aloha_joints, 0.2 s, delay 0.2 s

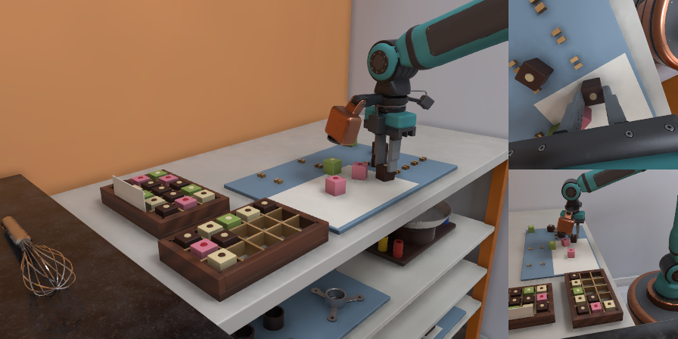R joints -6 -2 114 0 68 -83, 607 56 47, 0 0 -100, -100 1 0, 30. Camera -91 720 371, 85 -41 -34, -45 -89 -3
[-0.101, -0.040, 1.995, 0.001, 1.185, -1.455, 0.27]

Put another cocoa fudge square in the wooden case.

[-0.101, -0.045, 1.987, 0.001, 1.192, -1.455, 0.25]
